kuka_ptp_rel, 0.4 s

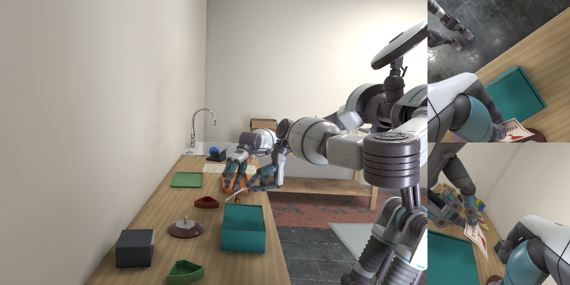R joints 63 41 -57 109 60 -40 2, 697 15 180, 25 34 -91, 52 74 42, 31, tips 21 23 153, 22 94 155, 8 54 93. L joints 94 46 -89 126 59 -83 -106, 629 104 207, 86 -11 -51, 50 -7 86, 0, tips 22 -49 152, 25 -64 155, 9 -56 78. Torso joints 538. Base. Camera 829 1202 598, -5 -98 -20, -100 4 3

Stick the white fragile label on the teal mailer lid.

R: PTP_REL {A1 0.03, A2 -0.69, A3 -0.06, A4 -0.20, A5 -0.72, A6 -0.26, A7 0.46}
R: GRIP(30.9)
L: PTP_REL {A1 -3.44, A2 -0.01, A3 -2.02, A4 -1.18, A5 -4.60, A6 2.74, A7 -0.17}
